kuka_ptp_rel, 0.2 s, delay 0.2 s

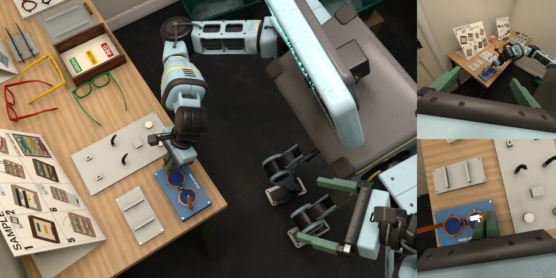R joints 112 39 -79 119 -120 90 70, 534 -134 64, 45 5 -89, 12 -99 1, 4. L joints 108 54 0 138 107 -94 32, 337 213 398, 59 -68 -42, -77 -63 -6, 110. Torso joints 320. Base. Camera 592 323 1122, -17 -41 -90, -90 43 -2

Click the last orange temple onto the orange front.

R: PTP_REL {A1 -0.14, A2 0.05, A3 -0.08, A4 -0.09, A5 -0.17, A6 -0.17, A7 -0.09}
R: GRIP(0.0)
